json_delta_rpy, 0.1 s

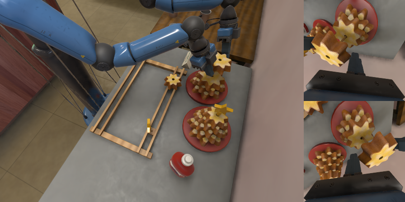R 659 13 189, 50 2 -87, 44 86 27, 0. L 718 130 189, 28 -42 -87, 43 86 -27, 0. Base. Camera 554 -456 712, -16 45 -88, 96 28 -3

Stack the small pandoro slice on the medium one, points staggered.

{"right": {"position": {"x": -0.3, "y": 0.0, "z": -12.3}}, "left": {"position": {"x": 0.8, "y": 0.1, "z": -12.6}}}
